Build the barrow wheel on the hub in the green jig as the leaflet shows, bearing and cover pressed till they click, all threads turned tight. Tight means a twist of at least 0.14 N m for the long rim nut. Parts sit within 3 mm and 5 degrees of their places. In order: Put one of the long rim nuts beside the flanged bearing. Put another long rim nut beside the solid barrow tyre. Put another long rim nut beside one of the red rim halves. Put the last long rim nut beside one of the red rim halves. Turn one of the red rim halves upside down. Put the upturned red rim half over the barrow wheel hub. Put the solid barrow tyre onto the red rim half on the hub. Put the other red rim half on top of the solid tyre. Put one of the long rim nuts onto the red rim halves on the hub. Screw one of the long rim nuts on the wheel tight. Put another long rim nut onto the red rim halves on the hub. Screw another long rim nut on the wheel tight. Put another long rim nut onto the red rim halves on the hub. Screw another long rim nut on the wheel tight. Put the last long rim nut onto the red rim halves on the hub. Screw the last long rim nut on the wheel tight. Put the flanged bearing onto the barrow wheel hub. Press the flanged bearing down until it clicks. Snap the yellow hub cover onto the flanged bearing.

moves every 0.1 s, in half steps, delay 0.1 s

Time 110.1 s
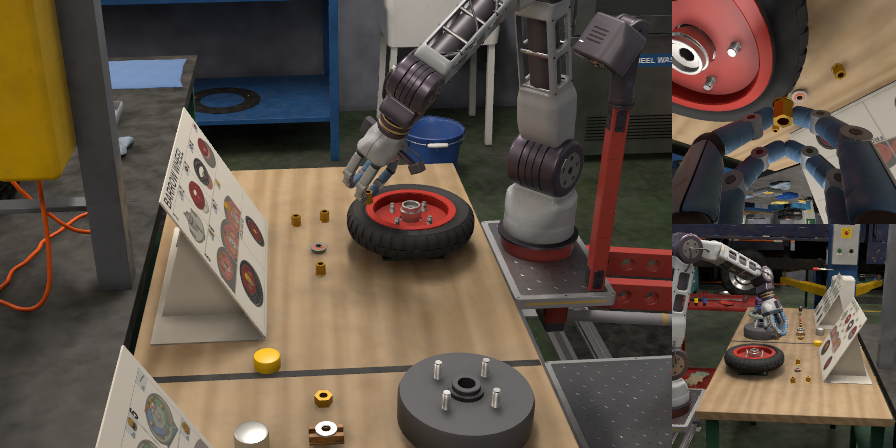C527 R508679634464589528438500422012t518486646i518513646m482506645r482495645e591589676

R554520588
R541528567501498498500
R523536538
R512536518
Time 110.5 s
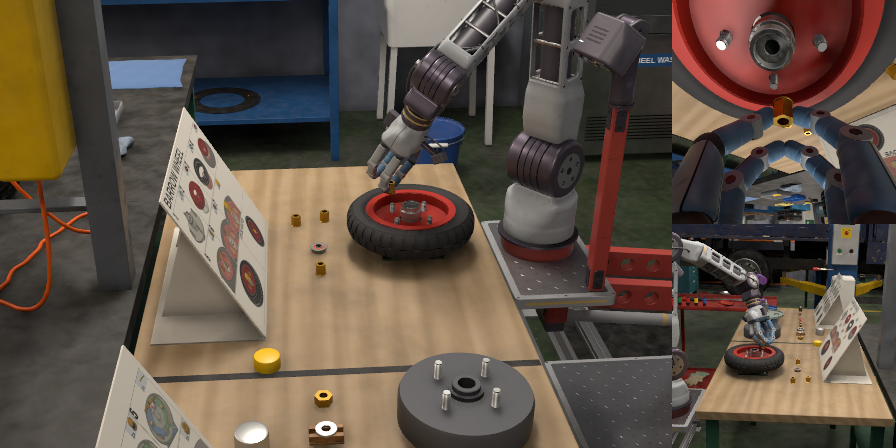C527 R519684651464589527439500420012t518486646i518513646m482506645r482495645e605587690

R504526506500500500500
hold
hold
hold
hold
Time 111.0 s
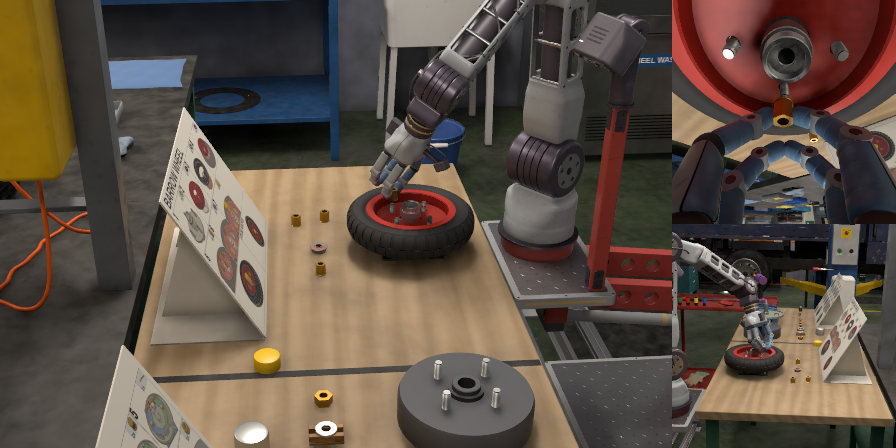C527 R519688652464589527439500420012t518486646i518513646m482506645r482495645e605587690

R499506497
R497512497
R499516497
R500514500
R500516500
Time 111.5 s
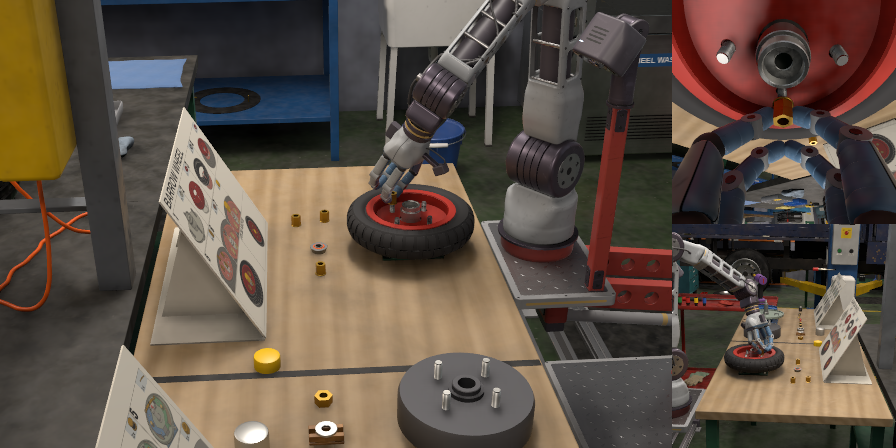C527 R519690651464589527439500420012t518486646i518513646m482506645r482495645e604587689

R500516500
R500510500
hold
hold
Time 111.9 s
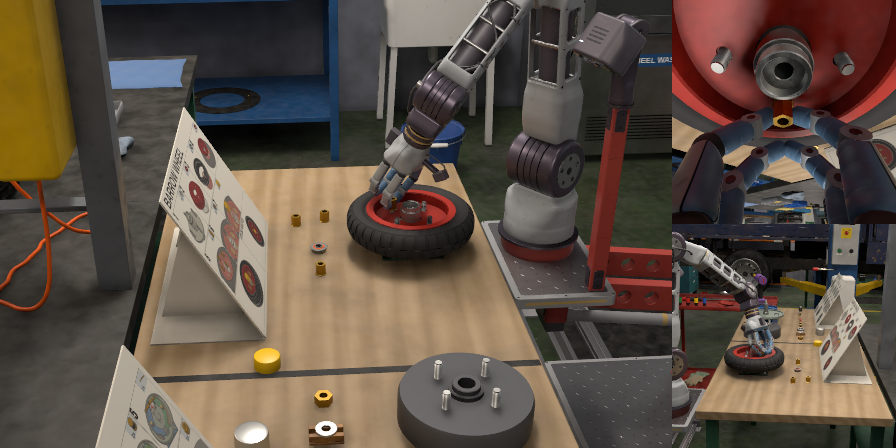C527 R519693651464589527439500420012t518486646i518513646m482506645r482495645e602587688

hold
Rt500507498i500491497m500492497r500508497
Rt500501500i500499500m500499500r500501500
Rt500499500i500501500m500501500r500499500
hold
Rt500499499i500501499m500501499r500499499
hold
Rt500495500i500505500m500505500r500495500
Rt500495500m500509501r500491501
Rt500497500m500510501r500490501
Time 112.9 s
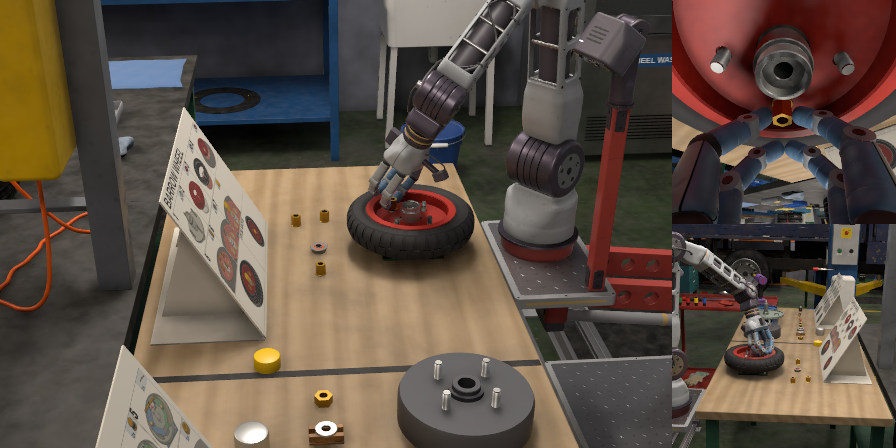C527 R519693651464589527439500420018t518482646i518516646m482508645r482492645e602587688

Ri500501500
Rt500502500
Rt500502500r500498500
hold
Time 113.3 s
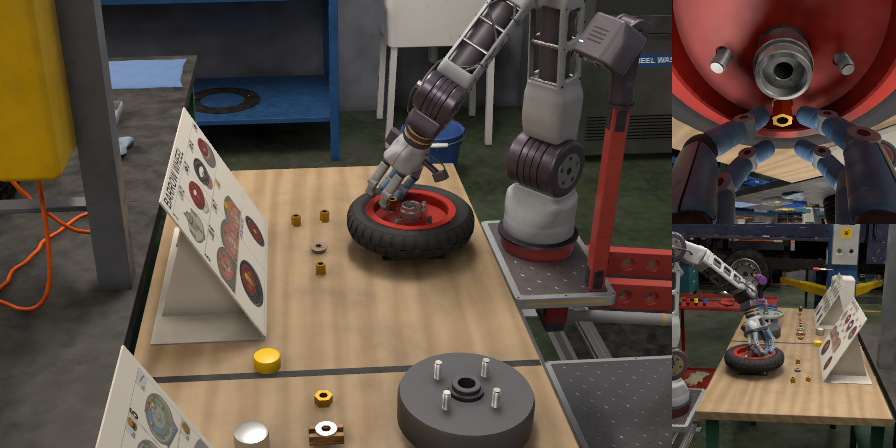C527 R519693651464589527439500420024t518479646i518520647m482518646r482482646e602587688

hold
R482500501500504500500
R470498498500510500500
R497500481
R533498468
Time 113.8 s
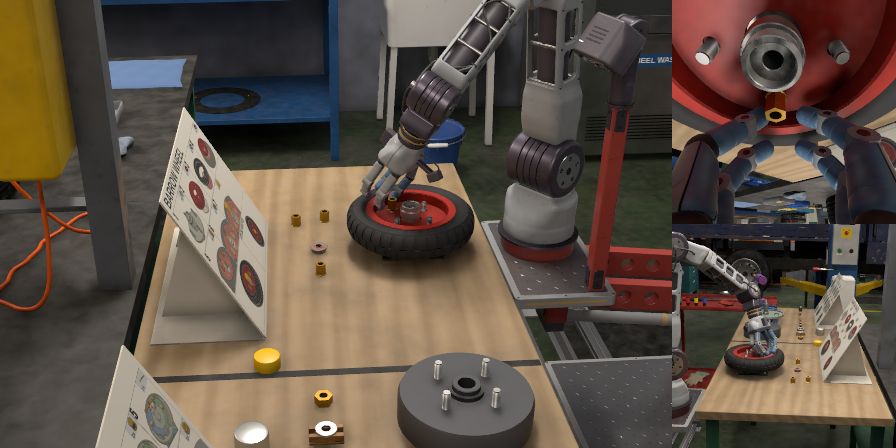C527 R516693652465589529437500422024t518480647i518520647m482518646r482482646e600587686

R546500489t500504499
R534500521t501507498
R499500543
R466500540t500501500
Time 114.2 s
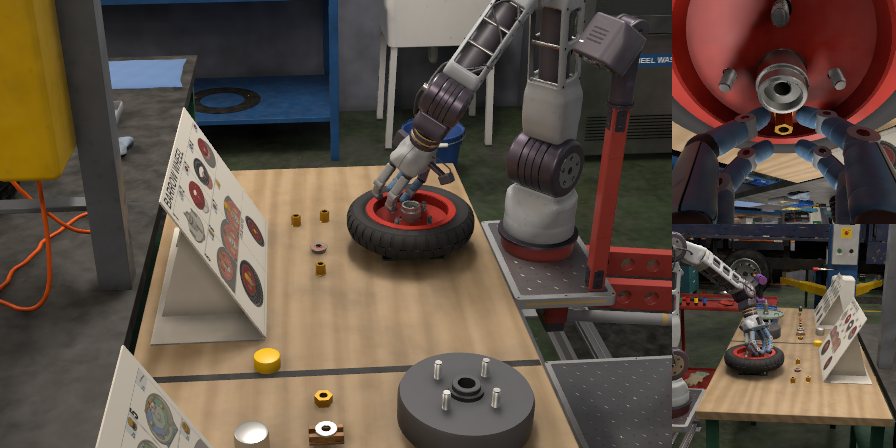C527 R522693649465589529436500423023t518480647i518519646m482518646r482482646e603587688

R456502512t500499501i500497500
R466500477i500494499
R500500459t500499500i500498499
R534500460i500501500
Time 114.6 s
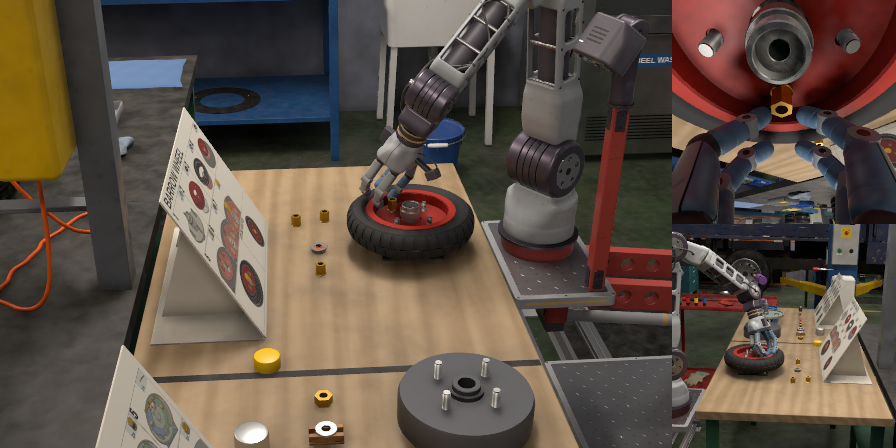C527 R516693653465589529436500423021t519481647i518518646m482518646r482481646e600587686

R546500489t500503499
R534500521t500507498
R499500543t500503499
R466502540t500501500
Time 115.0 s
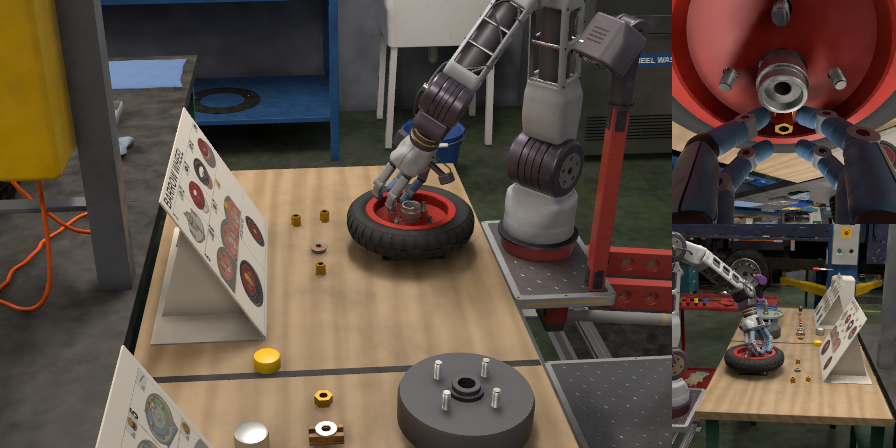C527 R523693650465589529436500423022t518481647i518519646m482518646r482481646e603587688

R455502513i500497500
R466500479t500499500i500494499
R501500457i500498500
R533500458t500499500
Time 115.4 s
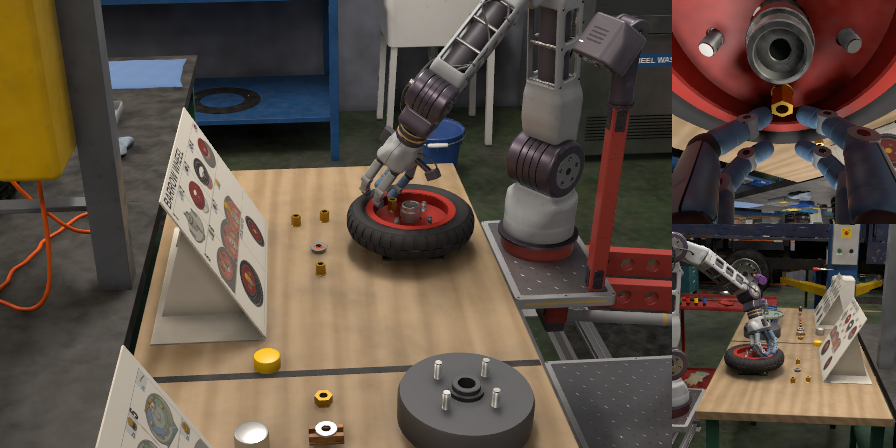C527 R516693653465589529436500423020t518482646i518518646m482518646r482481646e600587686

R546500489
R534500521t501507498
R499500543t500503499
R466502540t500501500
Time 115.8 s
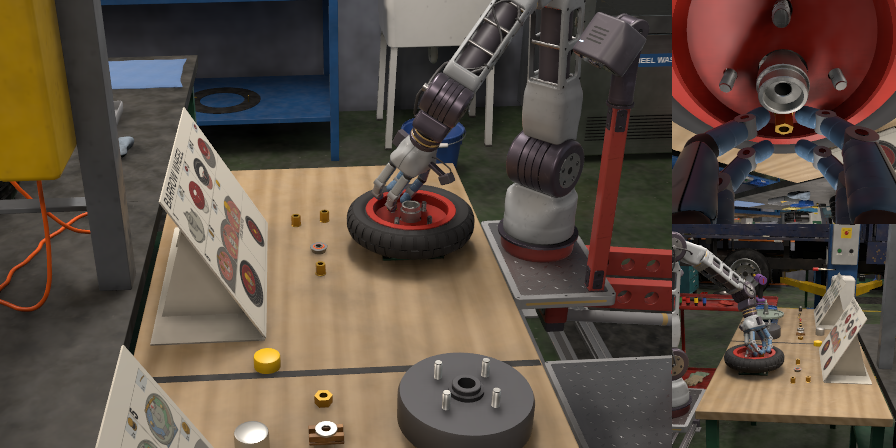C527 R523693650465589529436500423022t518480646i518518647m482518646r482481646e603587688

R455502513
R466500479i500494499
R501500457i500498499
R534500460i500501500
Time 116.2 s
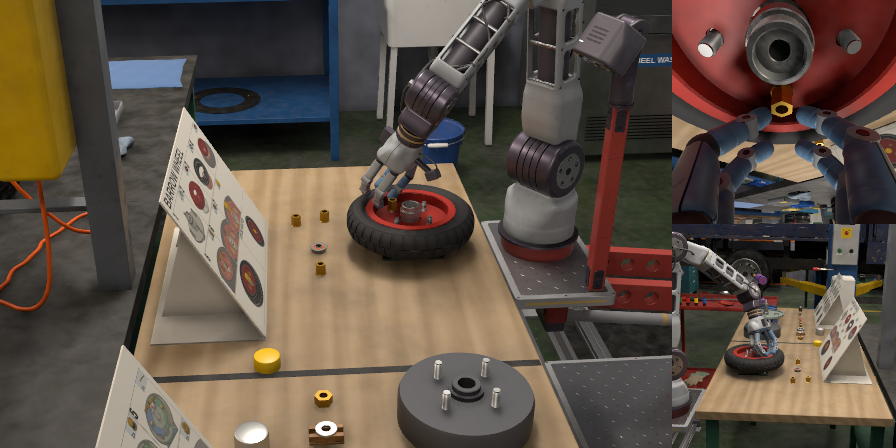C527 R516693653465589529436500423021t518481646i518518647m482518646r482481646e600587686

R546500489500500500500
R534500521t501506498
R500500541
R466500540
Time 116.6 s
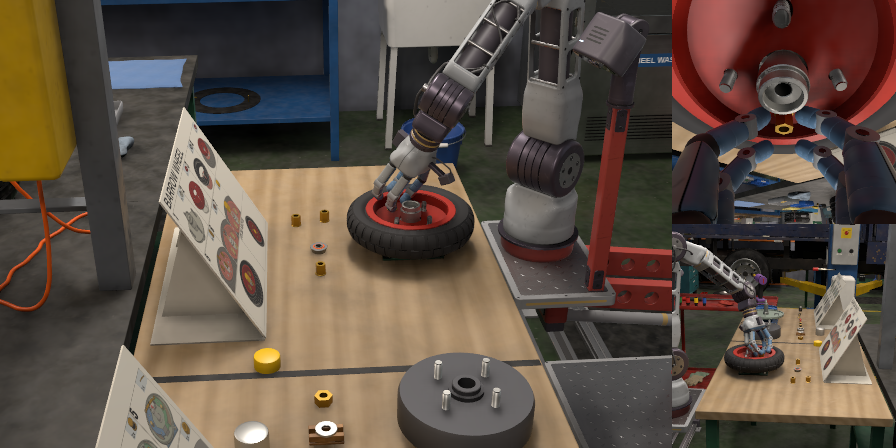C527 R522693649465589529436500423022t518480647i518519646m482518646r482481646e603587688

R453502513t500500501
R464502478i500494499
R501500457i500498499
R534498460i500501500
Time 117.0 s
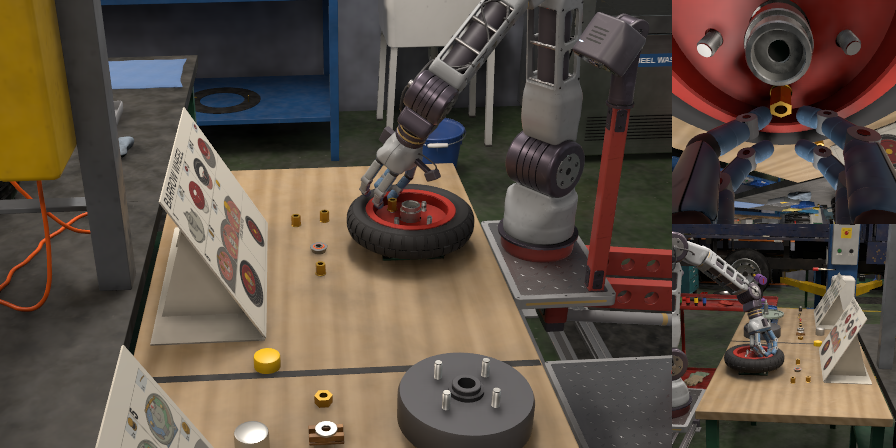C527 R516693653466589529436500423021t519481647i518518646m482518646r482481646e600587686

R546500489t500503498
R534502521t500507497
R500500541t500503499
R466500540t500501500
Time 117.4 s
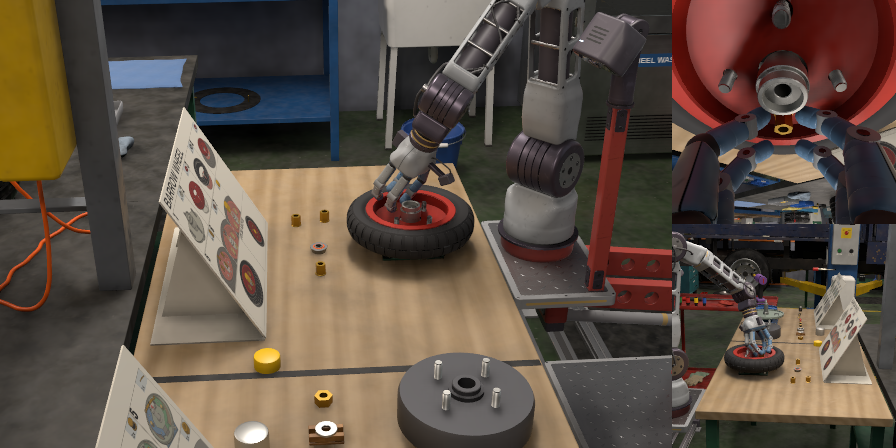C527 R523693650465589529436500423022t518481646i518519646m482518646r482481646e603587688

R453500513t500499500
R466500479t500499500i500495499
R501502457i500498500
R535500458
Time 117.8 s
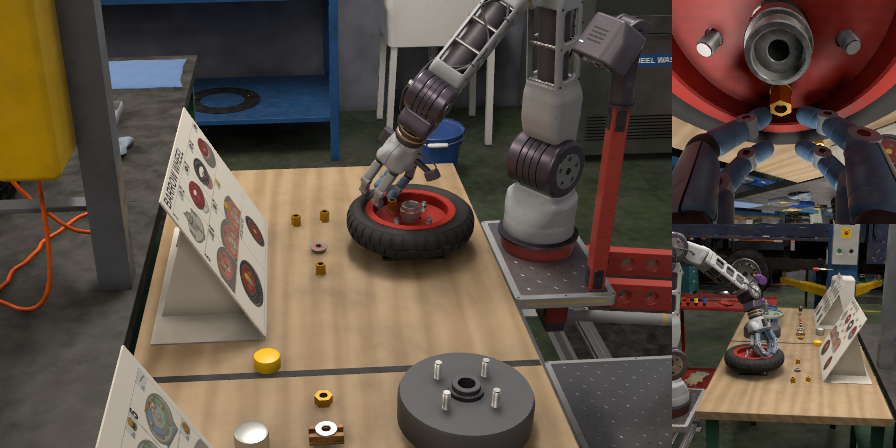C527 R516693653466589529436500423021t518481646i518519646m482518646r482481646e600587686

R547500487
R534500521t501507498
R499500543
R465500542t500501500
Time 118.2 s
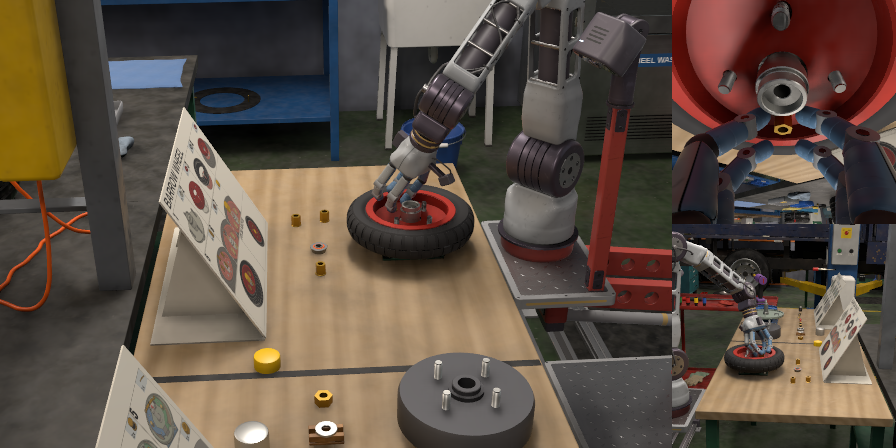C527 R523693650465589529436500423022t518481646i518519647m482518646r482481646e603587688

R453502513t500500501
R466502479i500495499
R501500457
R535498458i500501500
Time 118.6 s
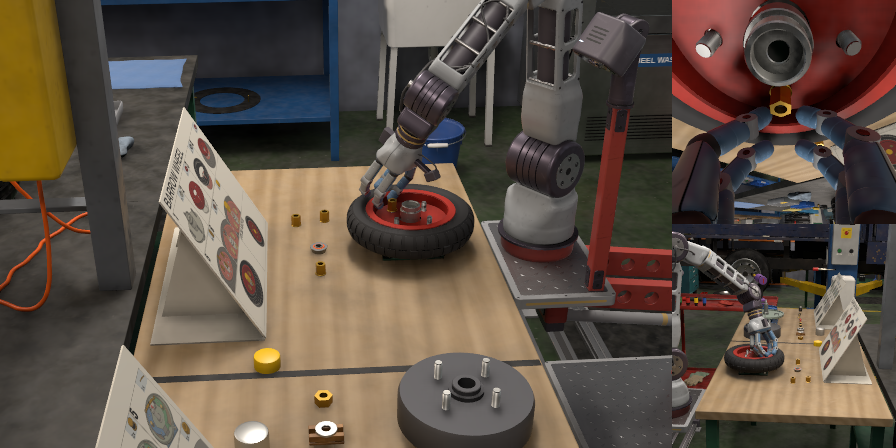C527 R516694653466589529436500423021t519481647i518518646m482518646r482481646e600587686

R547500487
R534500521t500507497
R499500543
R466500540t500500499
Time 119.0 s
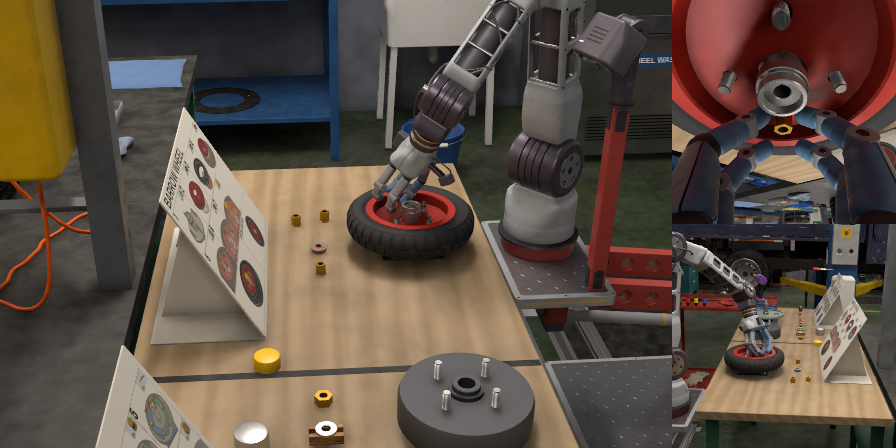C527 R523693650465589529436500423022t519481647i518519646m482518646r482481646e603587688

R453502513t500499501
R466502479t500499501i500495499
R501500457i500498500
R532498457
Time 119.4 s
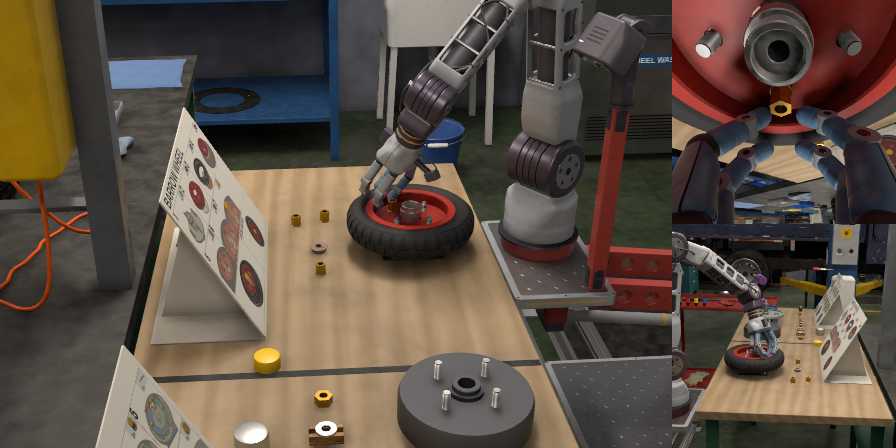C527 R516694653466589529436500423021t518481647i518518646m482518646r482481646e600587686

R532500470
Rt501508498
Rt501507498
hold
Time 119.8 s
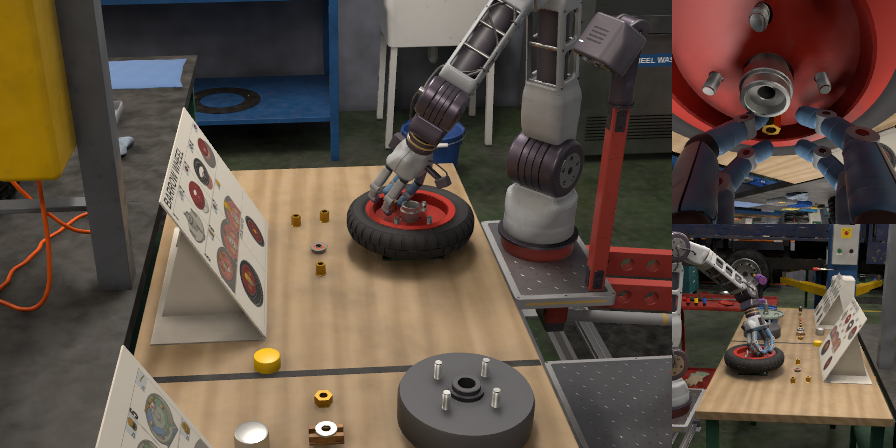C527 R521694647465589529436500423023t518480647i518519647m482518646r482481646e600588685

R501500503t500502499
R514500517t499500500
R523500534
R498500545t500498501
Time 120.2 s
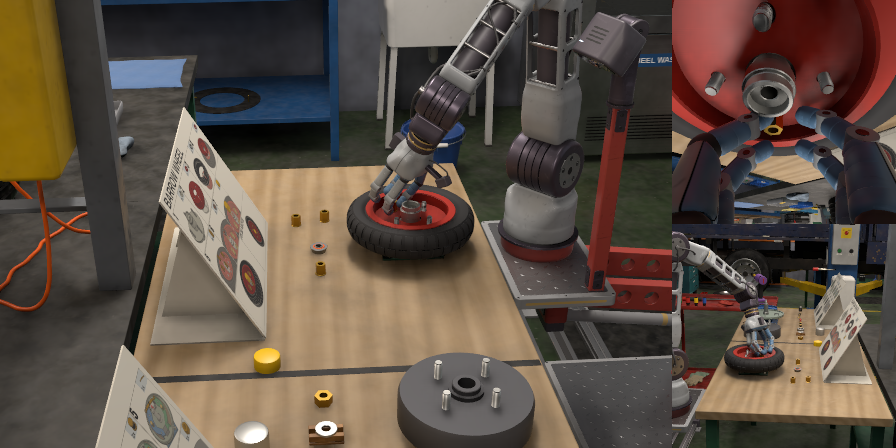C527 R522694648465589529436500423019t519484646i518519647m482518646r482481646e601587686

R465500542
R453500513
R466500477t500499500
R501502457
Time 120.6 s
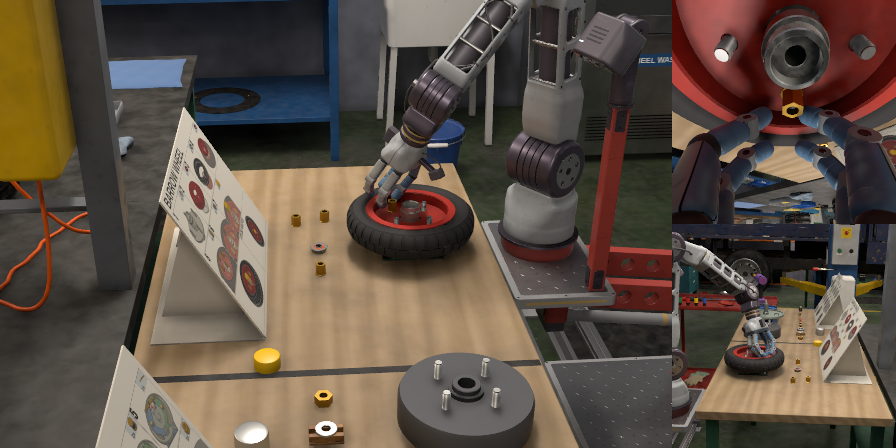C527 R517694655465589529436500423023t519482647i518520647m482518646r482481646e602587687

R534500460
R547500487
R535500519t501507498
R499500543t500503499
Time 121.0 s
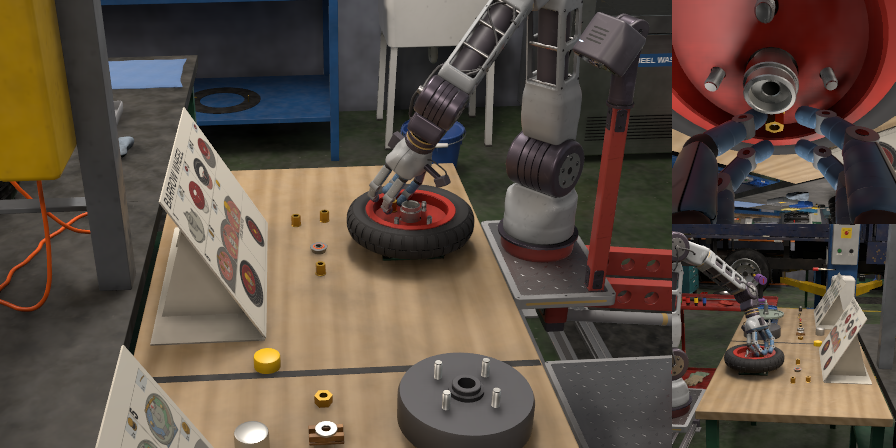C527 R521694648465589529436500423023t518479647i518519647m482518646r482481646e601587686

R465500541t500501500
R453502513t500499500
R466502479
R501500457
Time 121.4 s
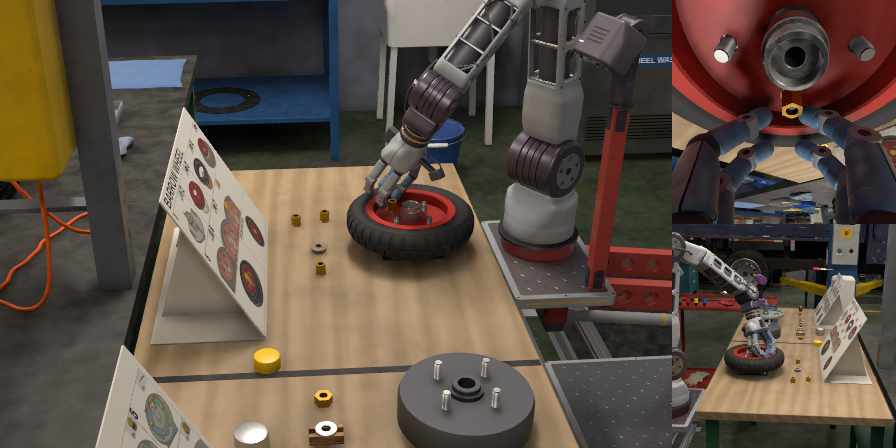C527 R517694655465589529436500423023t519482646i518520647m482518646r482481646e602587687

R535498458
R547500487t500504499
R534500521t500507498
R499500543t500503500
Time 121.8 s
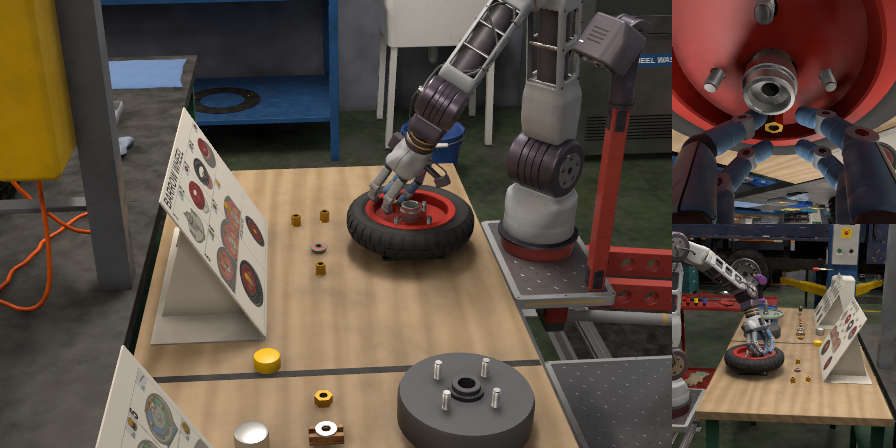C527 R521694648465589529436500423024t519479647i518518647m482518646r482481646e601587686

R466500540t500501500
R453502513
R466502479t500499500
R501500457
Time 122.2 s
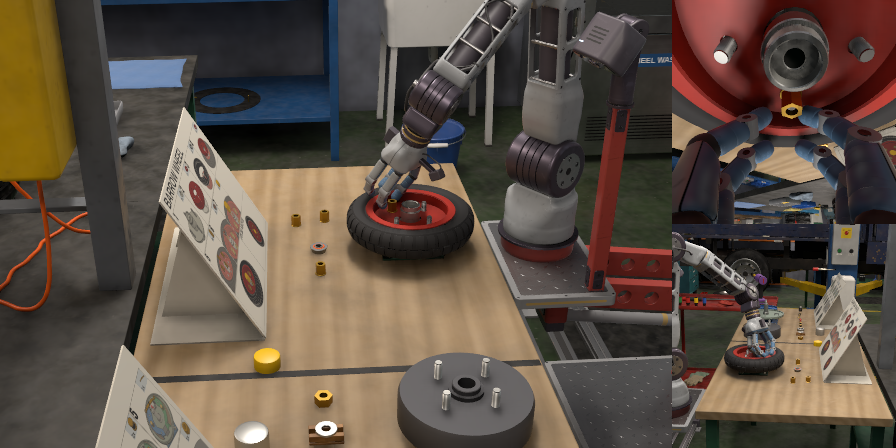C527 R519694655465589529436500423024t518482646i518521647m482518646r482481646e601587687

R535500458
R547500487
R534500521t501507498
R499500543
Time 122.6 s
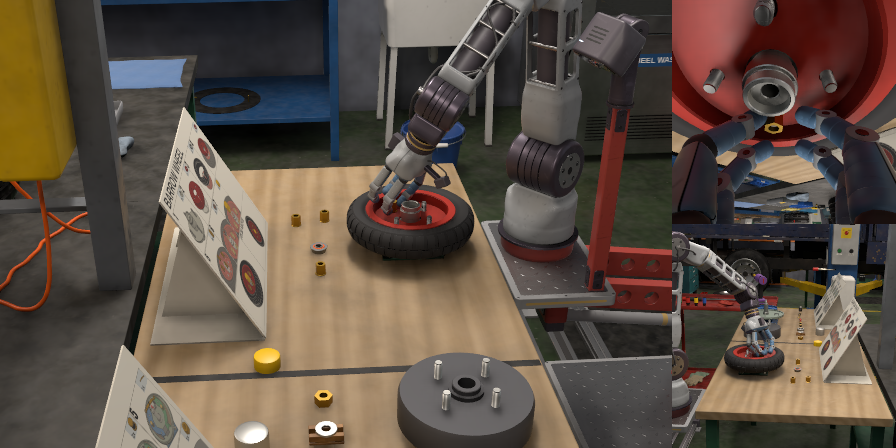C527 R520694648465589529436500423026t518477647i518519647m482518646r482481646e601587686

R466500540t500501500
R453500513
R466500479i500495499
R501502457
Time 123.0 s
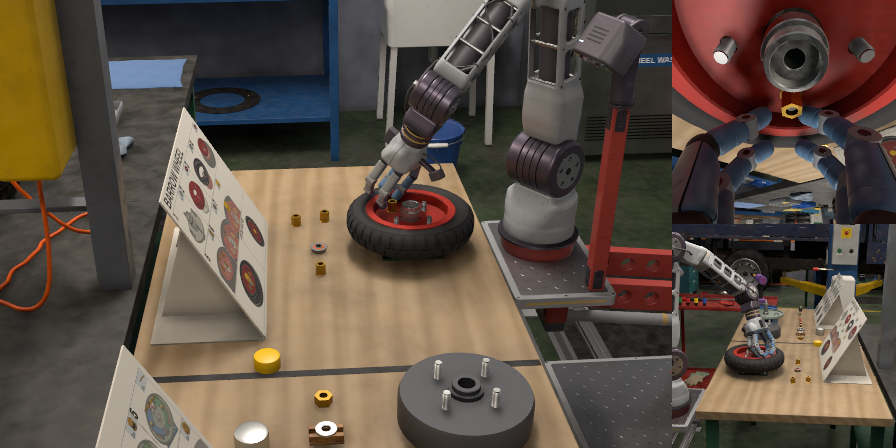C527 R519694655465589529436500423024t519482646i518521647m482518646r482481646e601587687

R535500458i500501500
R547500487
R534500521t501507498
R499500543
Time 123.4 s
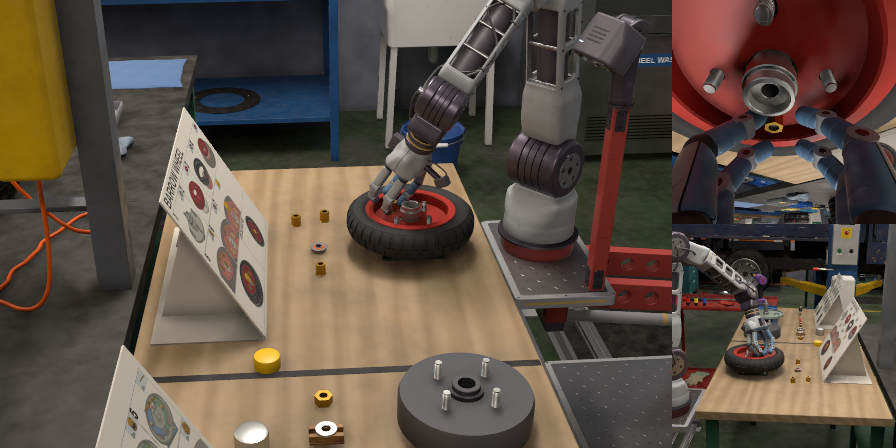C527 R520694648465589529436500423026t518477648i518519647m482518646r482481646e601587686

R466500540t500501500
R454502511t500499500
R466502479i500495499
R501500457
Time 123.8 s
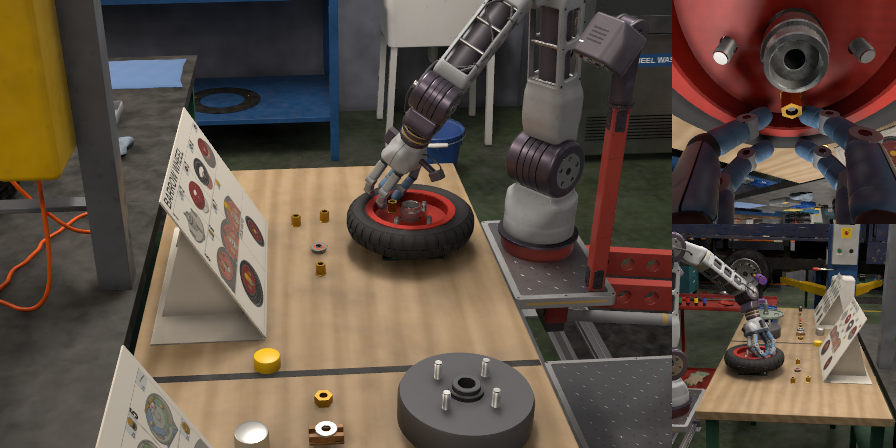C527 R517694655465589529436500423023t519482646i518521647m482518646r482481646e601587687

R534498460
R547500487t500504499
R535500519t500508498
R499500543t500503499
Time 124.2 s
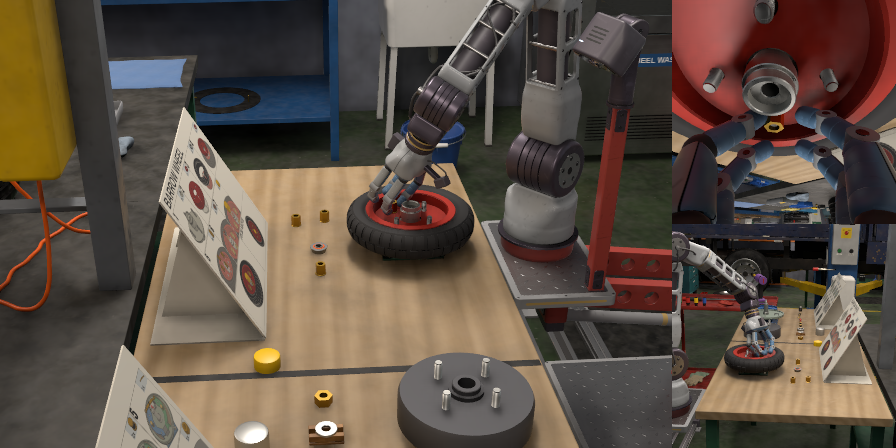C527 R520694648465589529436500423025t518477647i518518646m482518646r482481646e601587686

R465500541t500501500i500501500
R454502511
R466500479t500499501i500495499
R501500457i500498500
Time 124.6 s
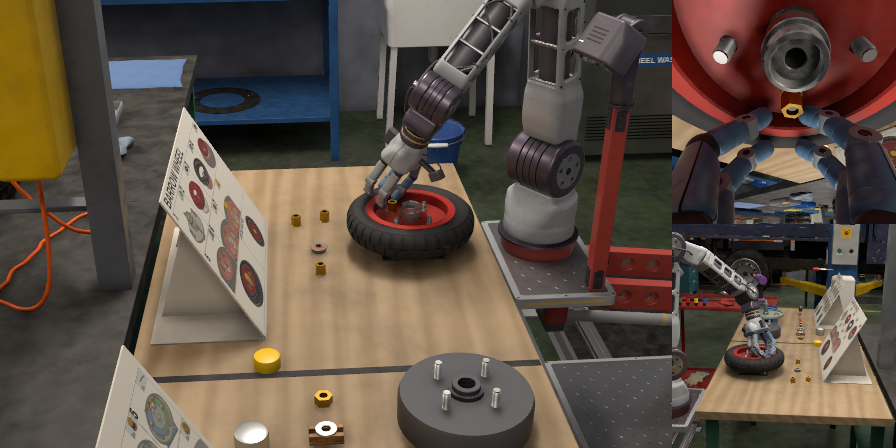C527 R519694655465589529436500423024t518482646i518521647m482518646r482481646e601587687

R533498460
R527500488
R506500518t501508497
R497500523t500506498
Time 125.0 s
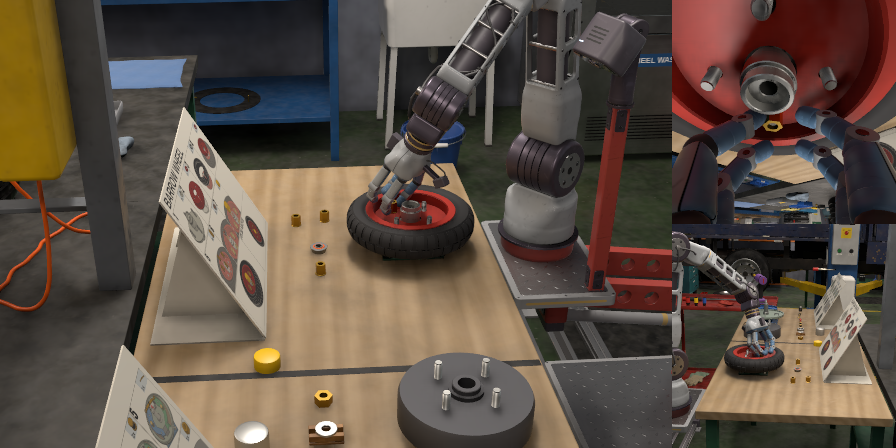C527 R520694649465589529436500423025t518478648i518519647m482518646r482481646e600587685

R498500510
Rt500501500
hold
R500500500500498500500t500499500
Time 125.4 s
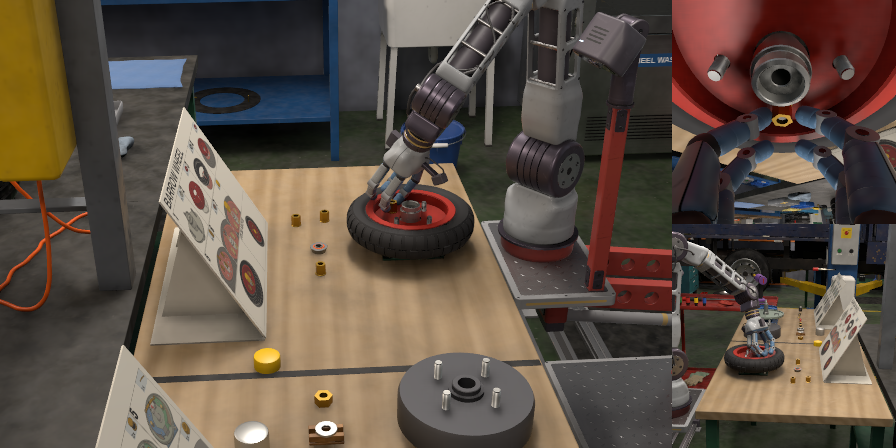C527 R519694652465589529436500423020t518482646i518519647m482518646r482481646e601587686

R500500500500484500500
R499500502500470500500t500499500
R497500501500462500500
R498500499502462501500
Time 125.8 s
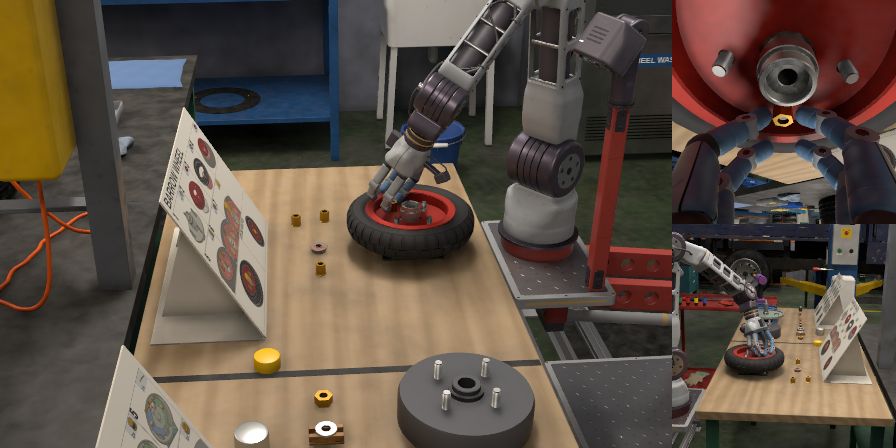C527 R519694651462589525445500417021t518481646i518519647m482518646r482481646e603587688

R501500498499476502500
R500500500
R500500500500500500500
Rt500501500i500498500m500499500r500501500
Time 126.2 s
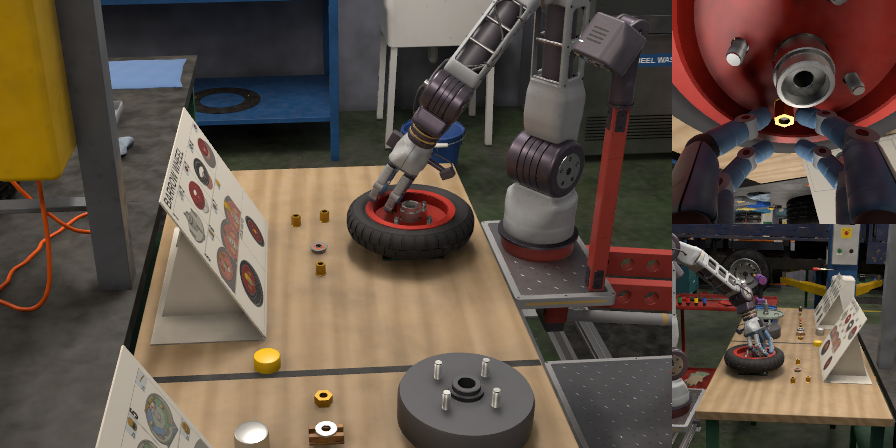C527 R519694651458589518461500408022t518481646i518519647m482518646r482481646e607587691

Rt500504500i500495500m500496500r500504500
hold
Rt500504500i500495500m500496500r500504500
Rt500504500i500500499m500496500r500504500
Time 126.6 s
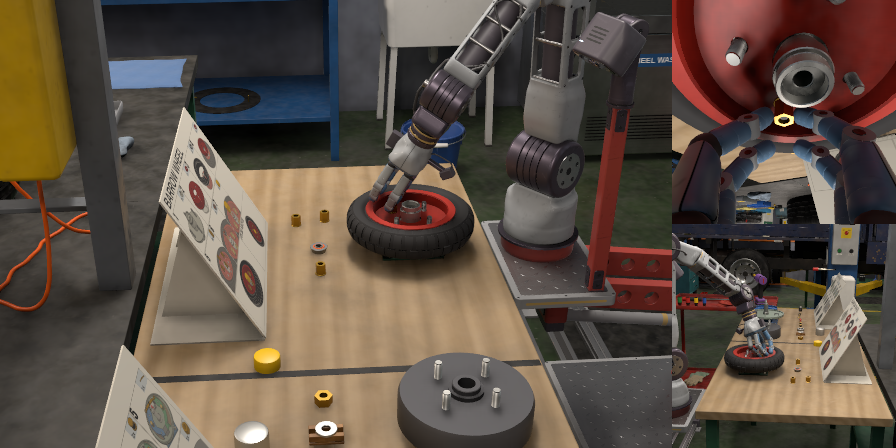C527 R519694651458589518460500408016t518484646i518516647m482516646r482484646e606587691

Rt500499500m500496500r500504500
Ri500500499m500496500r500504500
Rm500496500r500504500
Ri500501500m500496500r500504500
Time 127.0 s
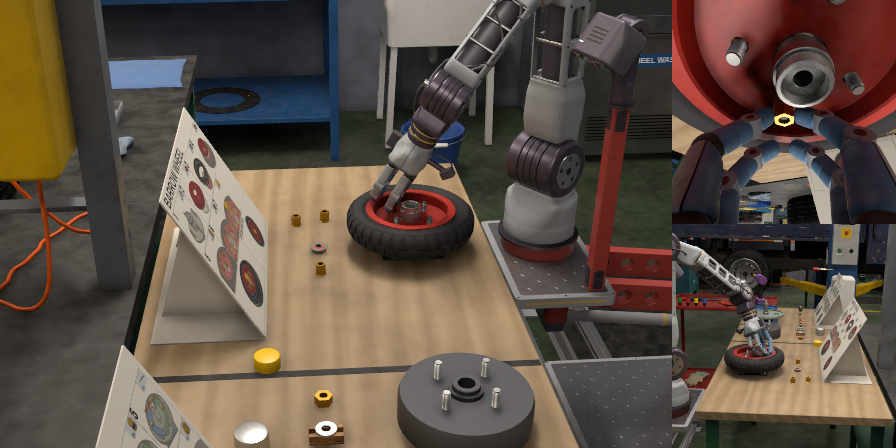C527 R519694651458589518460500408016t518484646i518516646m482512646r482488646e606587691

Rm500496500r500504500
Rm500496500r500504500
Rm500496500r500504500
Rt500510497i500485495m500487494r500513494
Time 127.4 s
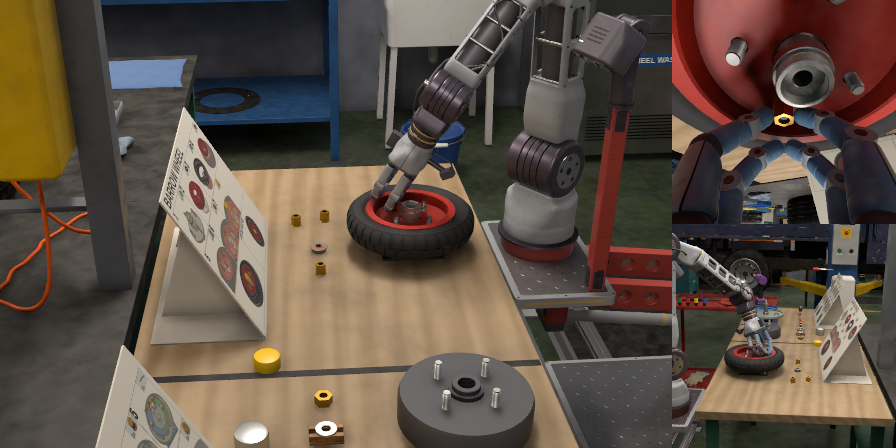C527 R519694651458589518460500408018t518484646i518517646m482507647r482493647e606587691

Rt500501500i500499500m500499500r500501500
Rm500498499r500502499
Rt500510496i500485494m500484492r500517492
Rt500521490i500470485m500470481r500531481
Rt500526485i500463477m500463473r500537473
R500500500500502500500t500525486i500464478
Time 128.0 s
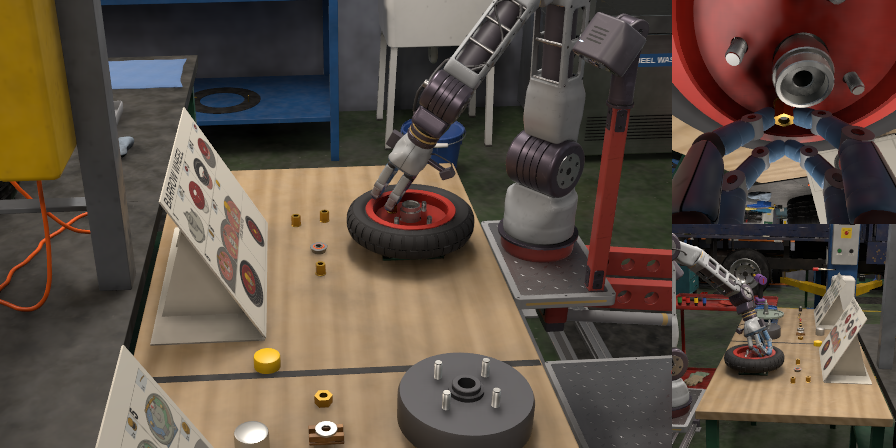C527 R519694651458589518460500408011t518487646i518514646m482505646r482495646e606587691

R499500502500514500500t500525486m500463474r500536474
R501498503500528500500
R501498503500536500500
R501500503500538500500
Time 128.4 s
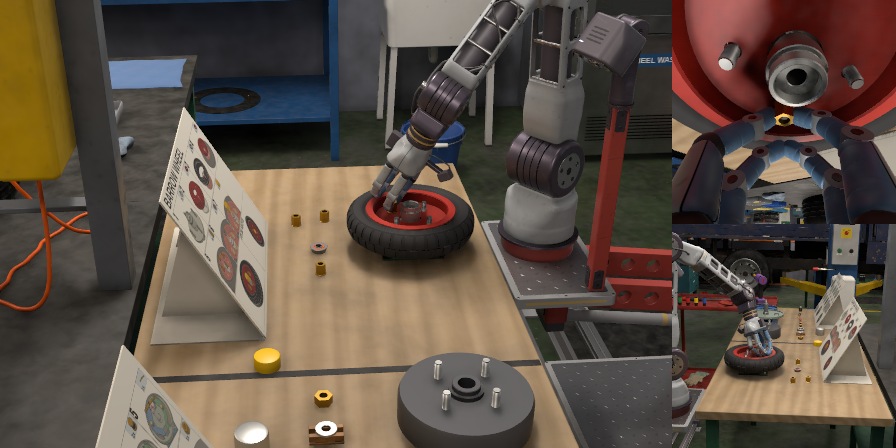C527 R519694652461589524448500414010t518487645i518514645m482505646r482495646e605587690

R502498501500538500500
R502498501500536500500
R502498501500536500500
R502498501500538500500
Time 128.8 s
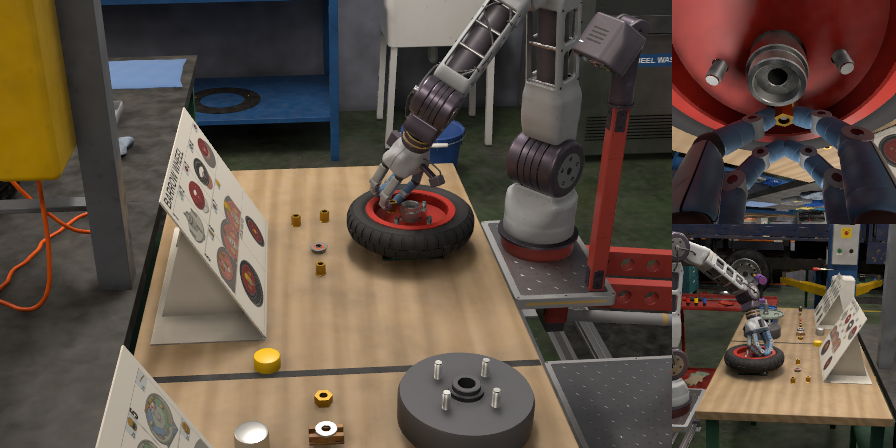C527 R520694652468589533427500431010t518487645i518514645m482505646r482495646e600587685

R501498503500538500500
R502498501500538500500
R502498501500538500500
R502498501500538500500
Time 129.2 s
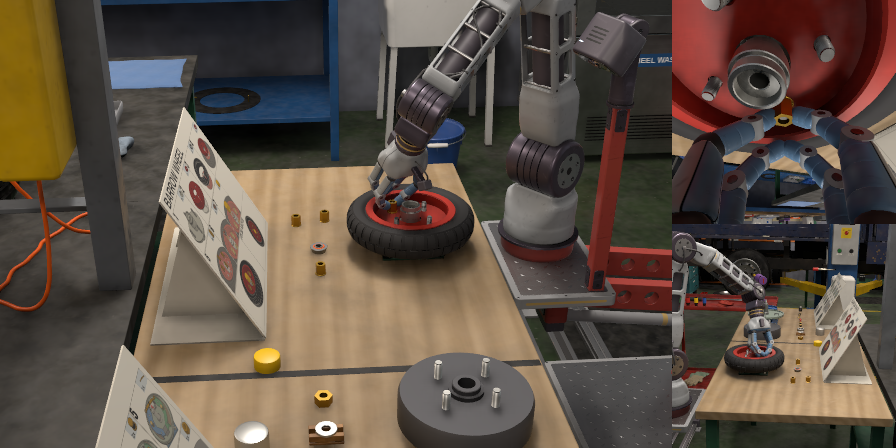C527 R521694653479589541411500453011t517487646i518513645m482505646r482495646e595588681

R502498501500536500500
R502498501500534500500
R502498501500524500500
Ri499466480
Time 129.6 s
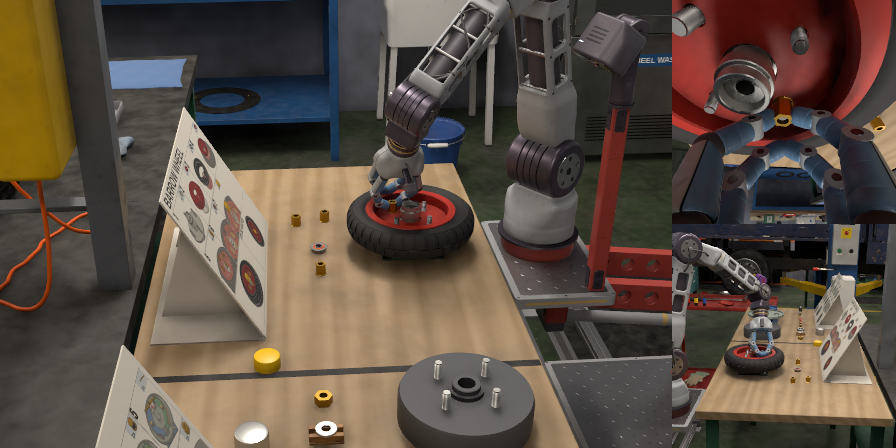C527 R521694653489589545403500476011t517486646i518513645m482505646r482495646e591589678

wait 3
Rt502526485i499466480
R500496500i499466480
Ri498466480
Ri498466480
R502496501i498466480
Ri498466480
Rt502520490i498473487m500471482r500529482
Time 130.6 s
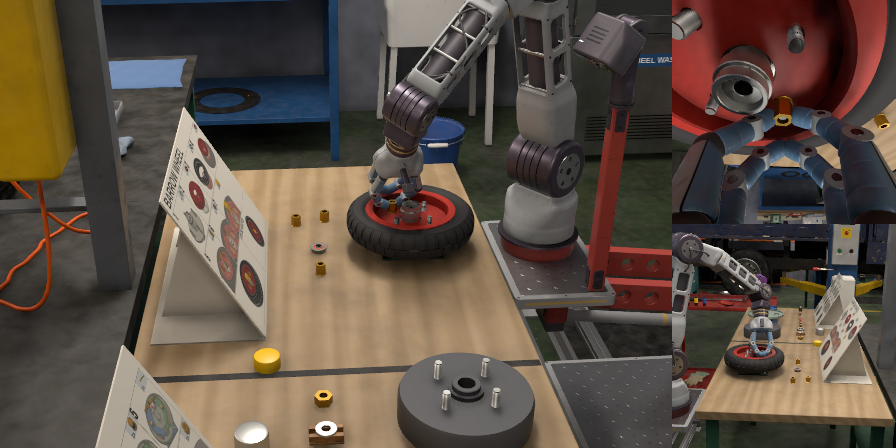C527 R521694653490589545402500478011t517486646i518513645m482505646r482495646e590589677

R500496500t500507497i499490496m500489495r500511495
Rt500499500i500499500m500500501r500500501
Ri500501500m500501500r500499500
Rt500500499
Rt500500499i500500499m500500499r500500499
